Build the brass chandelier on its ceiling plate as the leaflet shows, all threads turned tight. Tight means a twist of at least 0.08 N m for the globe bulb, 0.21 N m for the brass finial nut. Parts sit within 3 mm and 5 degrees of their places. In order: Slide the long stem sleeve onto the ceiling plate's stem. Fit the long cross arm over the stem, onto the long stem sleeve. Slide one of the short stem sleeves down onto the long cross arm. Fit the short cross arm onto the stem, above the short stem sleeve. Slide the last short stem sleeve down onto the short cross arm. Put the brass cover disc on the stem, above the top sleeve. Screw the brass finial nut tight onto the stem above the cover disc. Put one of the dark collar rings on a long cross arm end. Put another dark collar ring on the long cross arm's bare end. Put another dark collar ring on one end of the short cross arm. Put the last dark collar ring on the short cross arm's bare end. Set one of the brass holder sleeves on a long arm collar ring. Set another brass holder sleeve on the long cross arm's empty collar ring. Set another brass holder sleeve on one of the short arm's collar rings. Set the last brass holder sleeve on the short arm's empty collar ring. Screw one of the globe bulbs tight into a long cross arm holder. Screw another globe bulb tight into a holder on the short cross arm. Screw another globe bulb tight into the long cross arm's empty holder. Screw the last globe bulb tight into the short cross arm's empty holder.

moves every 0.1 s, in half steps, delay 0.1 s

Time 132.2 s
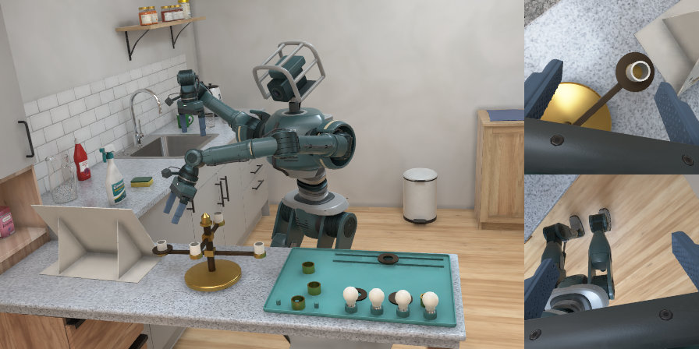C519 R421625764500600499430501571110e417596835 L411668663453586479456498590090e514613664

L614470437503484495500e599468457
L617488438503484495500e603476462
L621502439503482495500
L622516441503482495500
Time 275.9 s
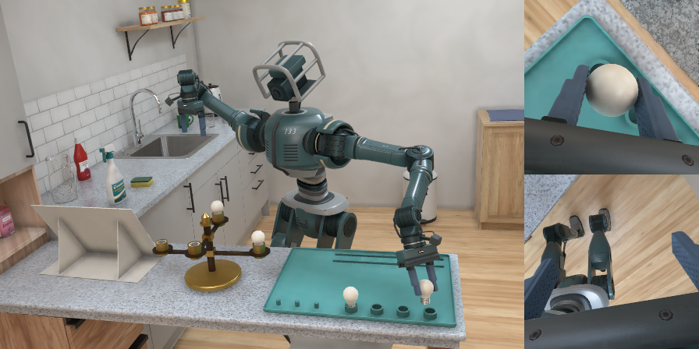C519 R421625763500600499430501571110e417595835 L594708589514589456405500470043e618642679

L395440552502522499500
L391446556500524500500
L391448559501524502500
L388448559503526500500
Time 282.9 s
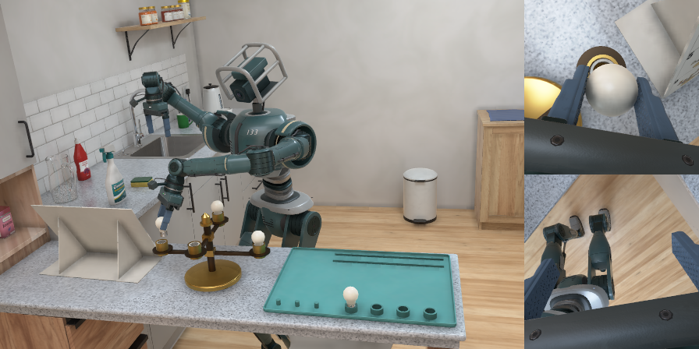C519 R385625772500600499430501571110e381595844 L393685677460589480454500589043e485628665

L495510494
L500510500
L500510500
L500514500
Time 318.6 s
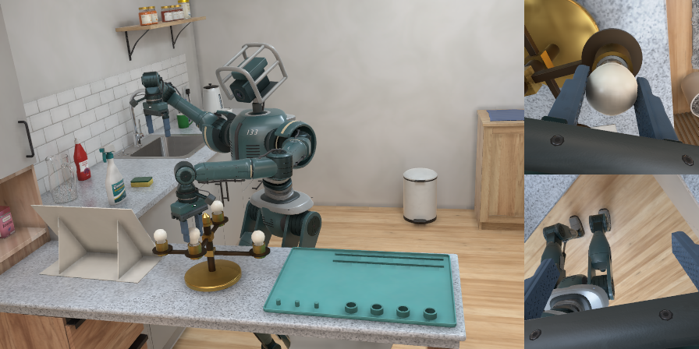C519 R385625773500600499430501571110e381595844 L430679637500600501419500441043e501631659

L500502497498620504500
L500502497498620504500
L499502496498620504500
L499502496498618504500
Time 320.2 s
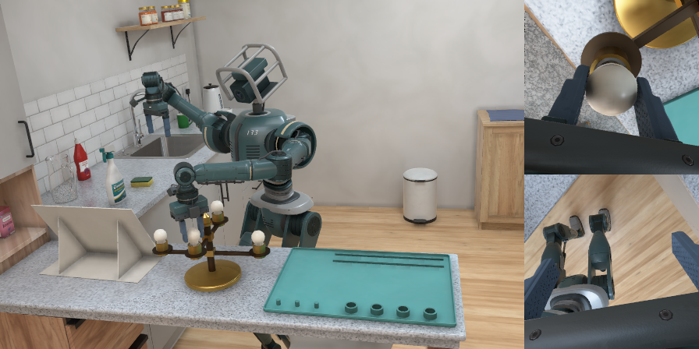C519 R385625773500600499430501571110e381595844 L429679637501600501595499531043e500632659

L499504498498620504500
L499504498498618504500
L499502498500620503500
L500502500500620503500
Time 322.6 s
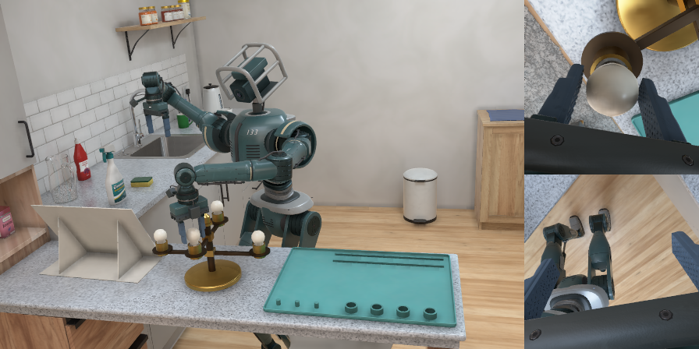C519 R385625773500600499430501571110e381595844 L429680636500600500569500573053e501633659

L500500500502376499500
L500500500502378499500
L500502500500378497500
L500502500500378497500
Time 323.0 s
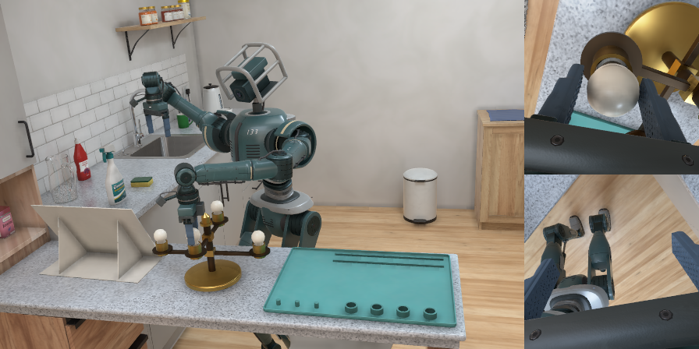C519 R385625773500600499430501571110e381595844 L429680636500600500486500599053e501632659

L500500500502376499500
L500500500500376500500
L500500500500376497500
L500500500500378497500
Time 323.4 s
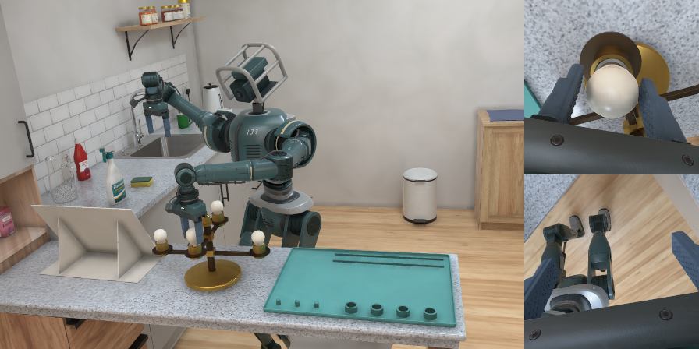C519 R385625773500600499430501571110e381595844 L429680636500600500414500551053e501632659

L498500501502378499500
L500500500500386500487e502494499
L500500500500426500500
hold
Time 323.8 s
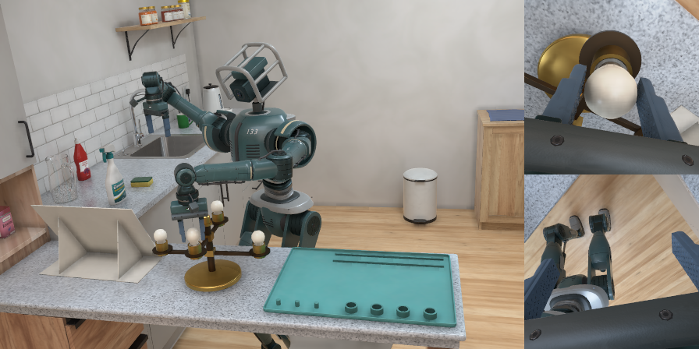C519 R385625772500600499430501571110e381595844 L429680636500600500402500479044e501631659

L498500501500496500500
L498500501500508500500
L500500500500544500496
L500502500500586500500
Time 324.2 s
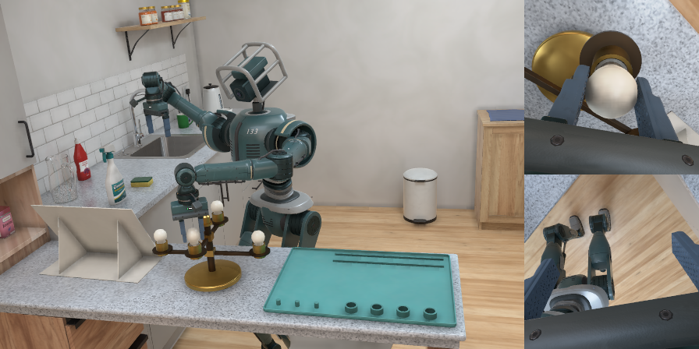C519 R385625772500600499430501571110e381595844 L429680636500600500401500489043e501631659

L500502500500608500500
L500502500500612503500
L500502500500612503500
L500500500500612503500
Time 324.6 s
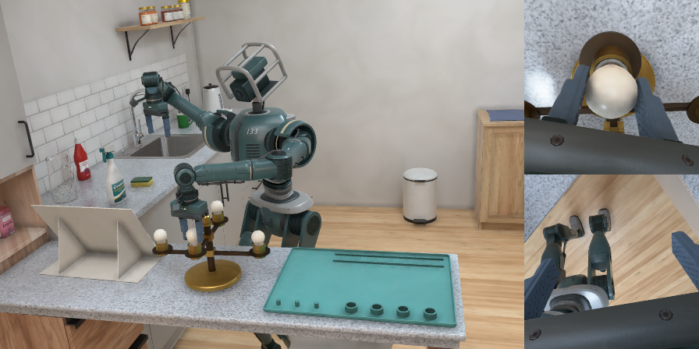C519 R385625773500600499430501571110e381595844 L429680636500600500423500563043e500632659

L500500500500612503500
L500500500500612503500
L502500499501612502500
L502500499501612502500
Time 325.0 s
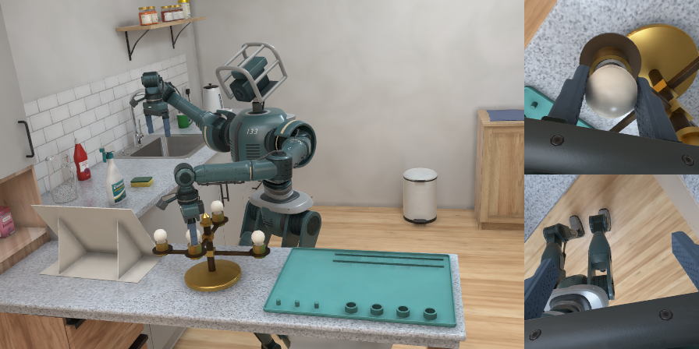C519 R385625773500600499430501571110e381595844 L429680637500600500493500600043e500632659

L502500499501612502500
L502500499500610503500
L500500497500610503500
L500500497498612501500
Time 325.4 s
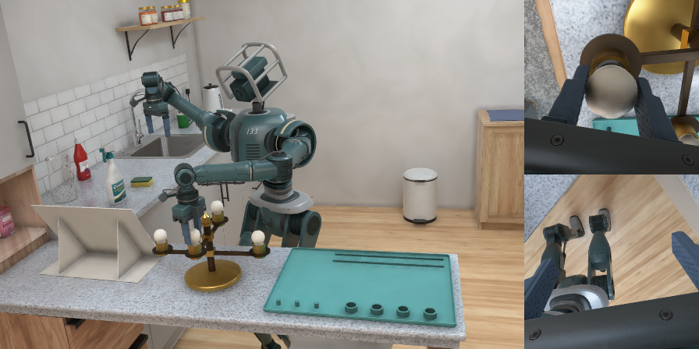C519 R385625773500600499430501571110e381595844 L429681637500600501567500574043e501633659

L502500496498612501500
L502500496498612501500
L499500496500612503500e504492502
L499500496500612503500
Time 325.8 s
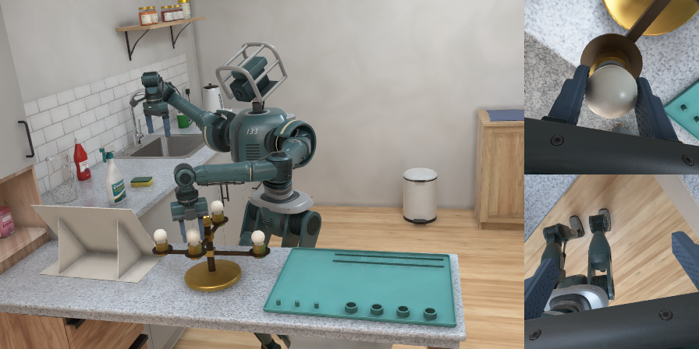C519 R385625773500600499430501571110e381595844 L429681637501600501600499502043e500632659

L499500496498612504500
L499500496498610504500
L499500496499610506500
L497500497501604504500
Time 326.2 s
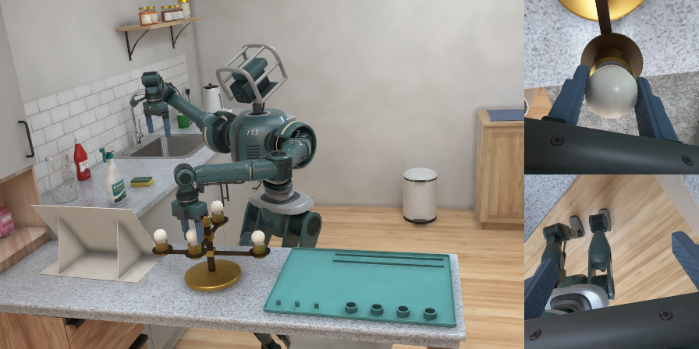C519 R385625773500600499430501571110e381595843 L430681637501600500570499429043e501632659

L497500497501568504500
L497500497501526502500
L497500497501504502500
hold
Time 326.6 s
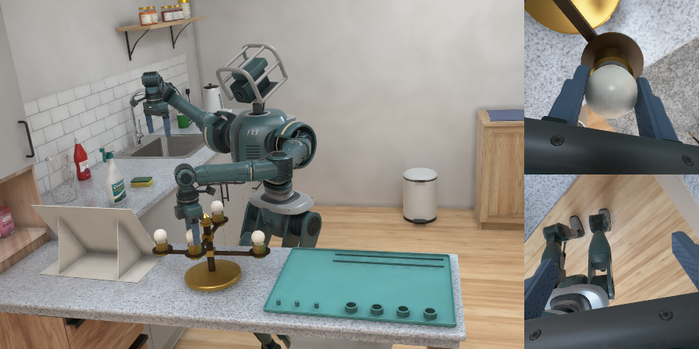C519 R385625773500600499430501571110e381595844 L430681637501600500545500411043e501633659

L499500498500500500500
hold
hold
hold
L500500500500500500500
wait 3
L500500500500500500510
hold
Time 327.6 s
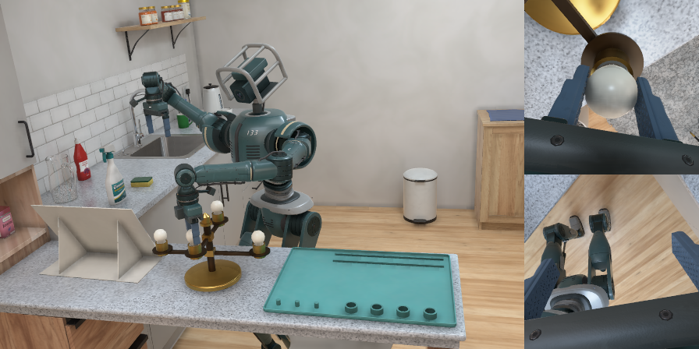C519 R385625773500600499430501571110e381595844 L430681637501600500545500411043e501633659

hold
hold
L500500500500498500500
L499500498501468502500
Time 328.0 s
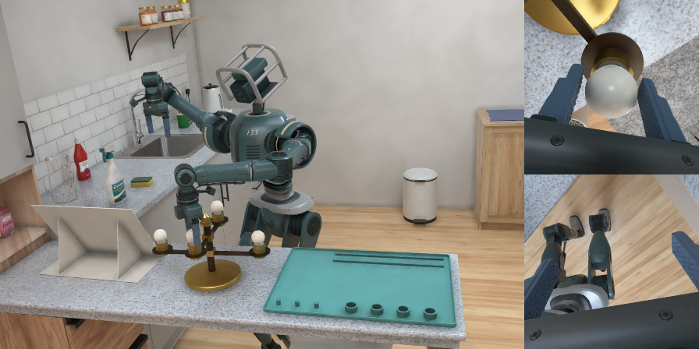C519 R385625773500600499430501571110e381595844 L430681637501600500545500411053e501633659

L497500497501426502500
L499500498500396500500
L500500500500388497500
L500500500502388499500
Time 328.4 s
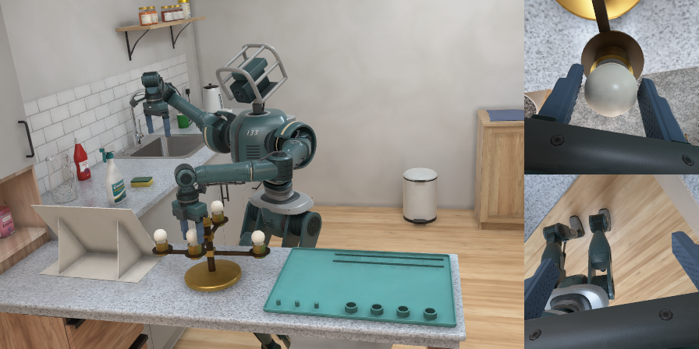C519 R385625773500600499430501571110e381595844 L430681636500600500590500456053e501633659

L500500500502388499500
L500500500502388499500
L498500501500386497500
L498500501499386498500
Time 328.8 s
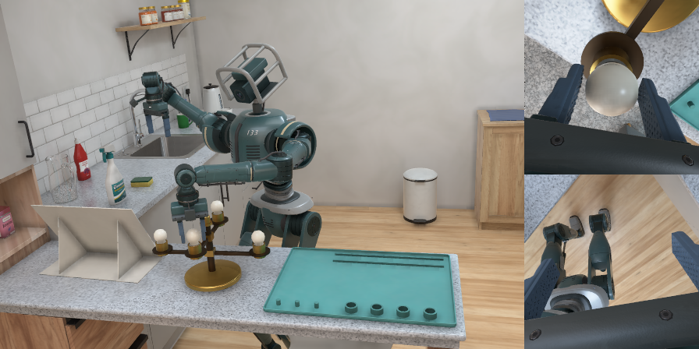C519 R385625773500600499430501571110e381595844 L429681636500600501593500536053e500633659

L500500500499388498500
L502500499500388500500
L500500500502388499500
L500500500502388499500
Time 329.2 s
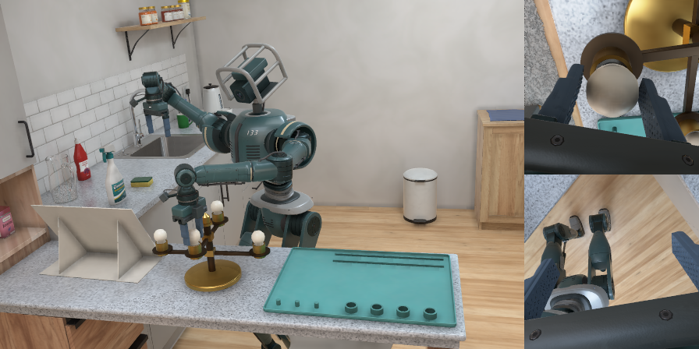C519 R385625773500600499430501571110e381595844 L429681636500600500538500593053e501633659

L500500500502388499500
L500500500499386498500e500492500
L500500500500386497500
L500498500502388499500
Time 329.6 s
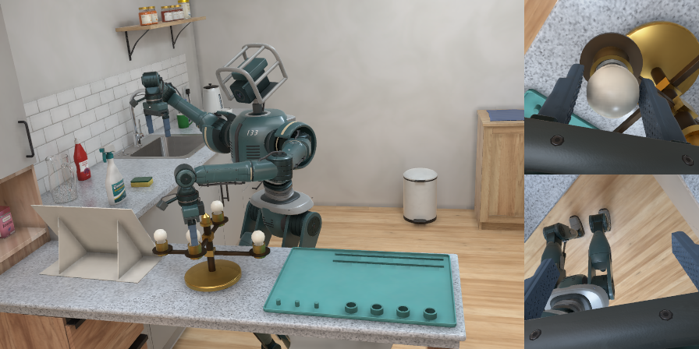C519 R385625773500600499430501571110e381596843 L429681636500600500458500591053e501632659

L500500500502388499500
L500500500499388498500
L500500500499388498500
L500500500502388499500
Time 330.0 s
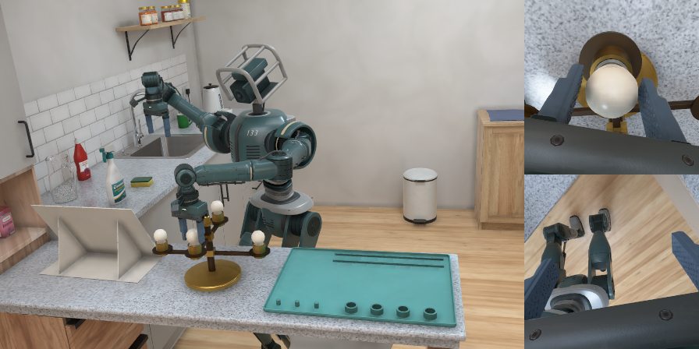C519 R385625773500600499430501571110e381596843 L429681636500600500405500532053e501632659

L500500500502388499487
L500500500502416499500
L500500500500458500500
hold
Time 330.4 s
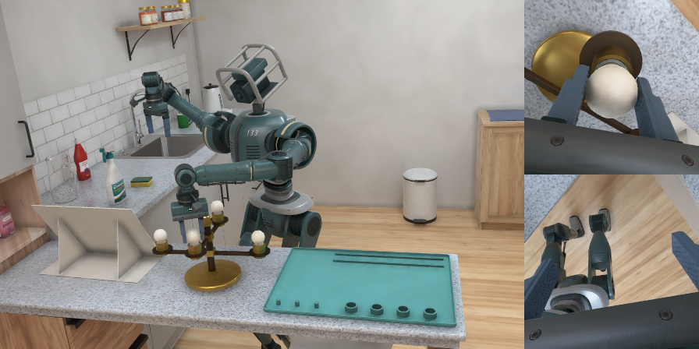C519 R385625773500600499430501571110e381596843 L429681636500600500404500474043e501632659

hold
L500500500500530500496
L500500500500574500500
L500500500498602501500
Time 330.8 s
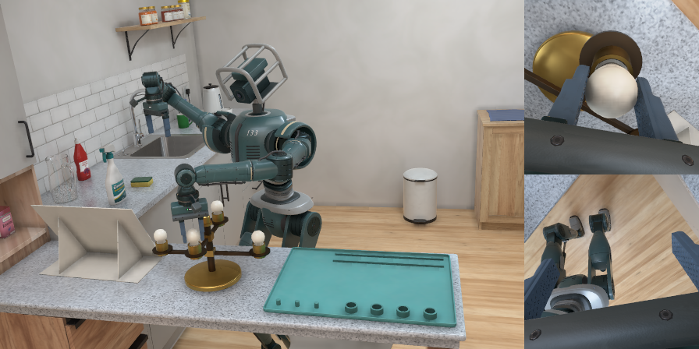C519 R385625773500600499430501571110e381596843 L429681636500600501400500497043e501632659

L500500500498610501500
L500500500500612503500
L500500500500614503500
L500500500500614503500
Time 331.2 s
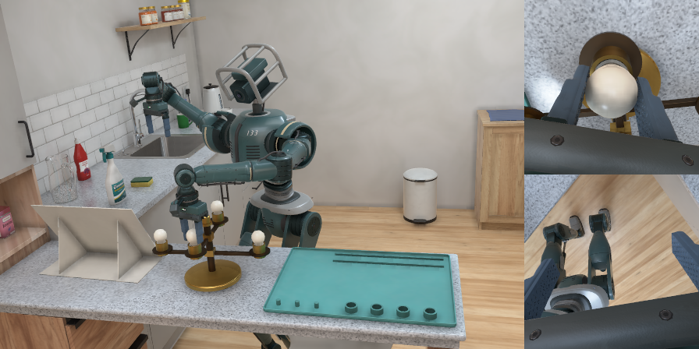C519 R385625773500600499430501571110e381596844 L429681636501600500429500570043e500633659

L500500500500612503500e502496499
L500500500500612503500
L502500499501612502500
L502500499501612502500
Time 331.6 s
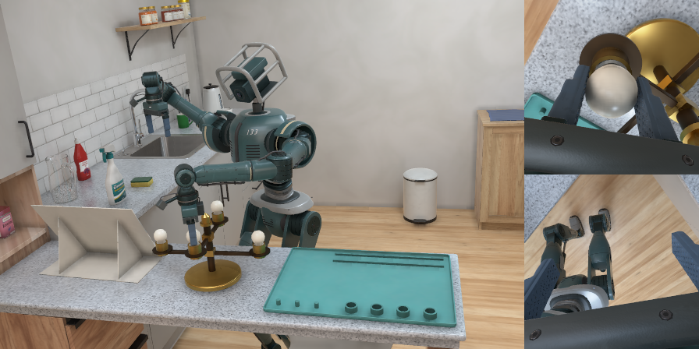C519 R385625773500600499430501571110e381595844 L429681637500600500503500600043e500633659

L502500499501612502500
L500500497501612502500
L500500497501612502500
L500500497500614503500
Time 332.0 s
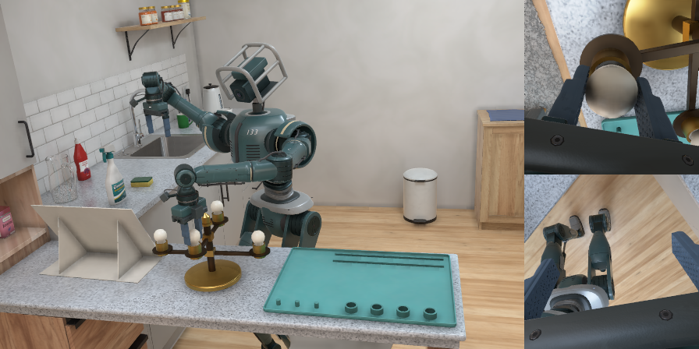C519 R385625773500600499430501571110e381595844 L429681637500600500575500566043e500633659

L500500497498614501500
L500500497498612501500
L499500496498612504500
L499500496498612504500
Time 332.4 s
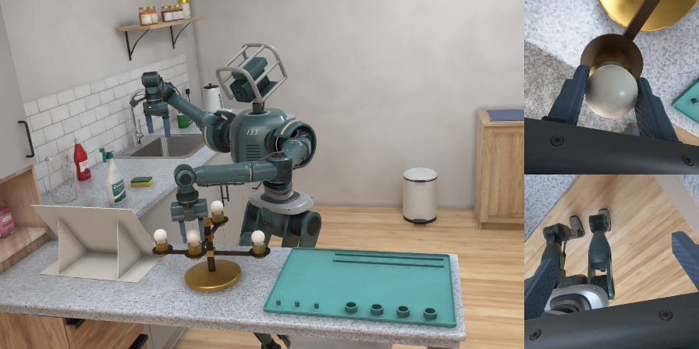C519 R385625773500600499430501571110e381595844 L430681637501600501600499490043e500634659

L499500496498612504500
L499500496500612503500
L497500497500612503500
L497500497501584504500
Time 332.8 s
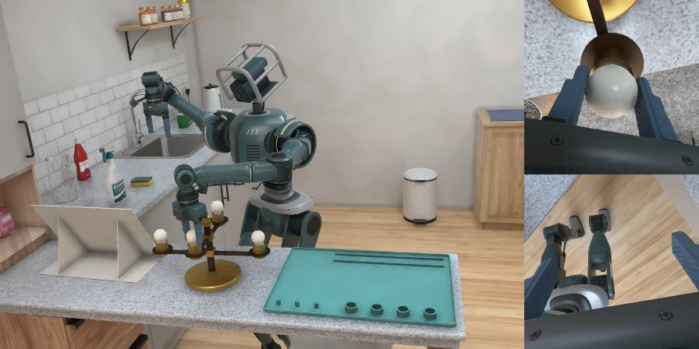C519 R385625773500600499430501571110e381595844 L430681637501600500561499421043e500634659

L497500497501540504500
L497500497501510502500
hold
L500500500500500500500
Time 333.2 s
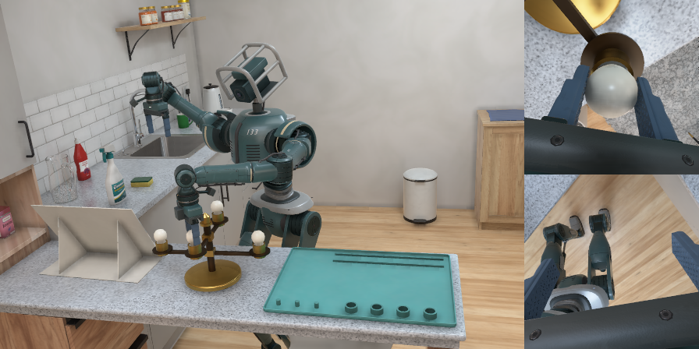C519 R385625773500600499430501571110e381595844 L430681637501600500546500411043e500634659

hold
hold
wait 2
L499500498500500500510
hold
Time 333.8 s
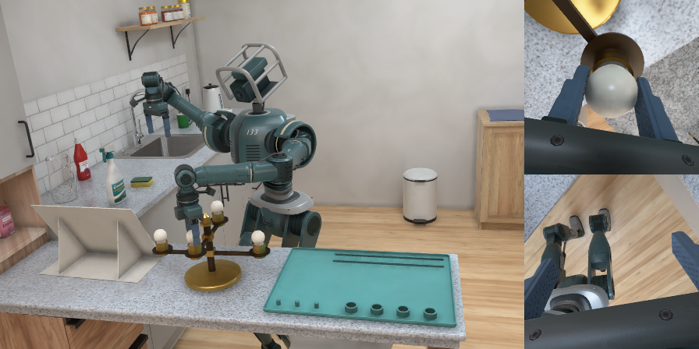C519 R385625773500600499430501571110e381595844 L430681637501600500546500411045e500634659

hold
hold
L500500500501476502500
L500500500501430502500
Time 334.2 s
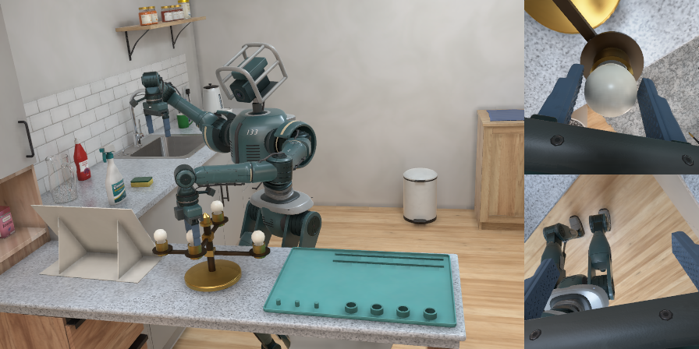C519 R385625773500600499430501571110e381595844 L429681637501600500547500412053e501634659

L499500498502394499500
L499500498500380497500
L500500500500378497500
L500500500500378500500
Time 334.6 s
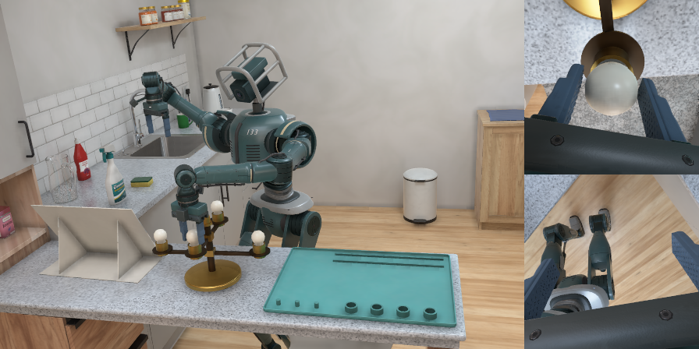C519 R385625773500600499430501571110e381595844 L429681636500600500595500468053e500634659

L500500500500378500500
L500500500502378499500
L500500500502378499500
L500500500500378497500
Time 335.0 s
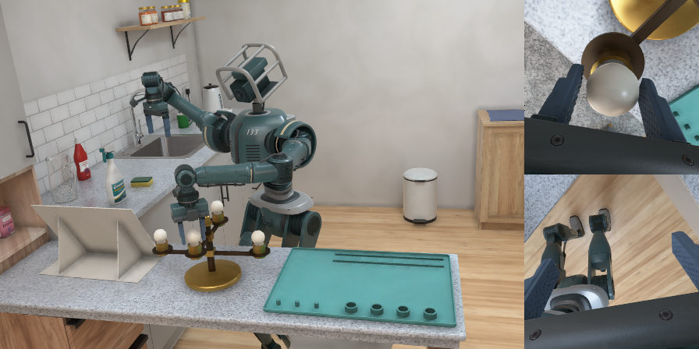C519 R385625773500600499430501571110e381595844 L429681636500600500585500553053e501635659

L500500500500378497500
L500500500502378499500
L500500500500378500500
L500500500500378497500
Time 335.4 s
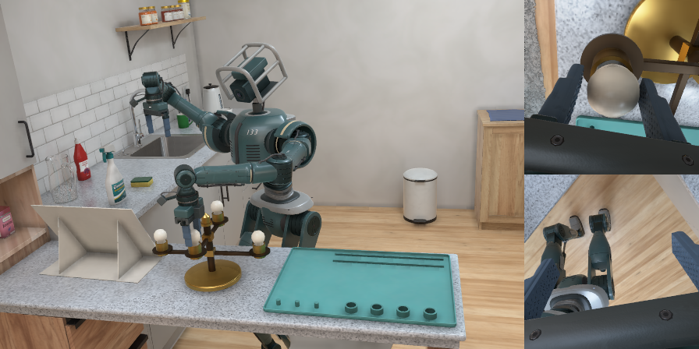C519 R385625773500600499430501571110e381595844 L429681636500600501513500599053e501635659

L500500500500378497500
L498500501502380499500
L500500500500380500500
L500500500500378497500
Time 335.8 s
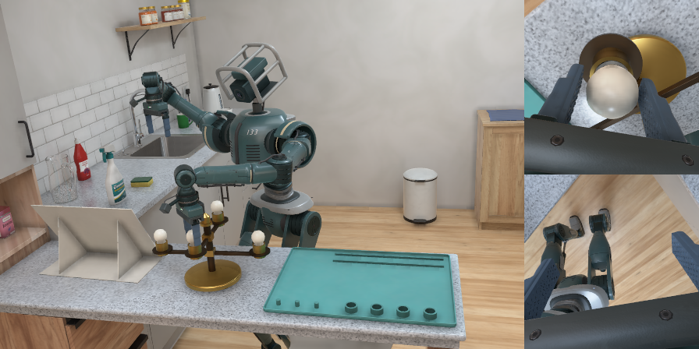C519 R385625773500600499430501571110e381595844 L429681636500600500432499573053e500635659

L500500500500378497500e501492502
L500500500502378499500
L500498500500378500500
L500498500502378499500
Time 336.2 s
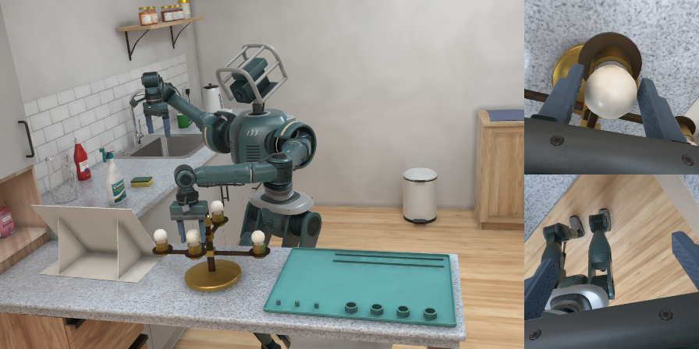C519 R385625773500600499430501571110e381596843 L429681636500600500400500493053e501634659

L500500500500400497487
L500502500502446499500
hold
hold
